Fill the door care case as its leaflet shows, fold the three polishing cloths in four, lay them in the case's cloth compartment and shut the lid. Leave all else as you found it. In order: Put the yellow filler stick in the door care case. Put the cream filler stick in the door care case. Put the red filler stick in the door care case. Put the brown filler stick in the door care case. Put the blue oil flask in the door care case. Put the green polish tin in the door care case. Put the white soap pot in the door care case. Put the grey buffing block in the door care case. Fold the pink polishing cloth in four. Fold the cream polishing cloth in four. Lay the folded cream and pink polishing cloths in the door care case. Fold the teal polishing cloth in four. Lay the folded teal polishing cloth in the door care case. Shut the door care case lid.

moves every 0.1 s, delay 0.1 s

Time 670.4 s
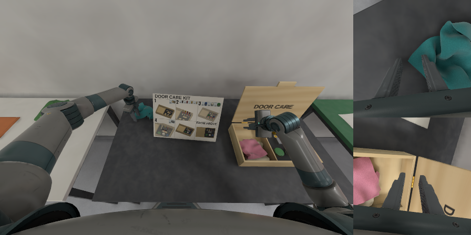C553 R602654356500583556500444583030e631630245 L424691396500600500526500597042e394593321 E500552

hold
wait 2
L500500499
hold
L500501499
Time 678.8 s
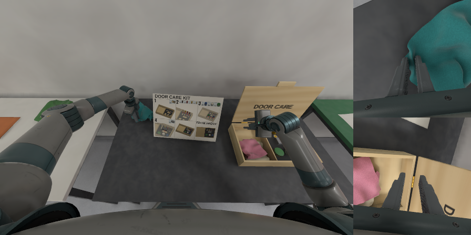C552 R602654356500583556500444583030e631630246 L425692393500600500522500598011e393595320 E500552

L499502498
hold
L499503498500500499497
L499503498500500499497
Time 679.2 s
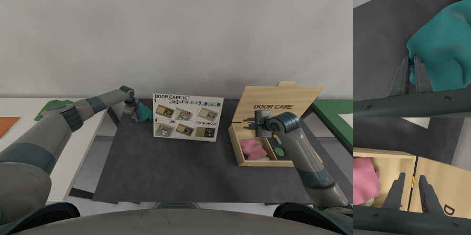C553 R602654356500583556500444583030e631630246 L425692393500600500522500598007e393595320 E500552

L499503499500500500497
hold
hold
hold
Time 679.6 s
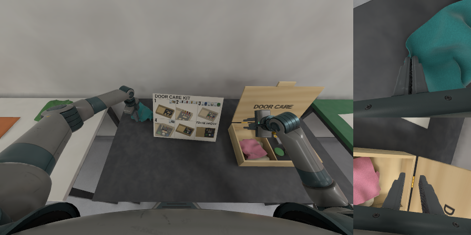C552 R602654356500583556500444583030e631630246 L425692393500600500522500598003e393595320 E500552

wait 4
L499502498
hold
hold
hold
L499499499
L499497498500500499500
L498490497500499499500
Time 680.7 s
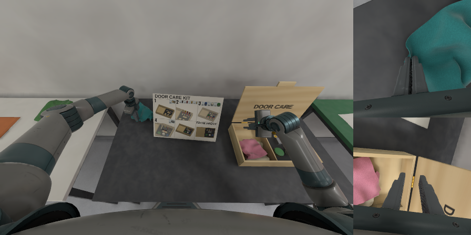C553 R602654356500583556500444583030e631630246 L425692393500600500522500598003e393595320 E500552

L496481496500498498500
L496472495499498497500
L495468495499498497500
L496466494499497496500
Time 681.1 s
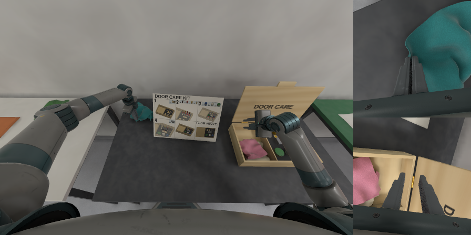C553 R602654356500583556500444583030e631630245 L425687392502600500520500598003e389593319 E500552

L495466494499497496500
L495466494499497496500
L495465494499498496500
L496463493499498496500
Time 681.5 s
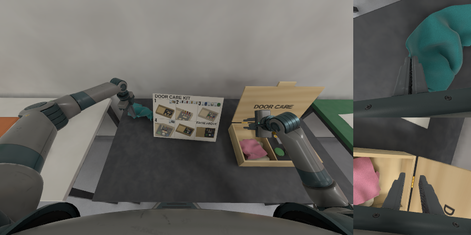C553 R602654356500583556500444583030e631630245 L423676391506600499517500599003e382588317 E500552

L495462490499498495500e482484493
L496459487499497493500e479482491
L495457486499497492500
L495457484499497492500
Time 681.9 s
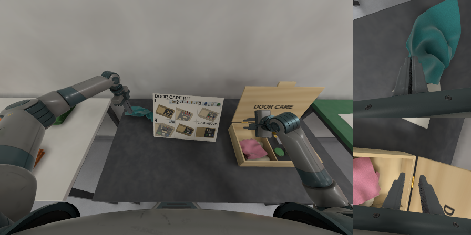C553 R602654356500583556500444583030e631630245 L422664388512599499514499599003e375583314 E500552

L495457484498498492500
L496456484498498492500
L497456484498498492500
L497456484499497492500
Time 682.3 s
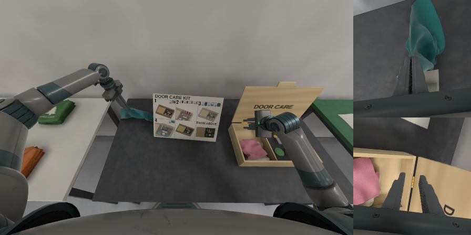C553 R602654356500583556500444583030e631630245 L420649383521598498511499599003e367577309 E500552

L498457483499497491500
L501457480499498491500
L504457478499498491500e483487484
L508458476499498491500e483487483
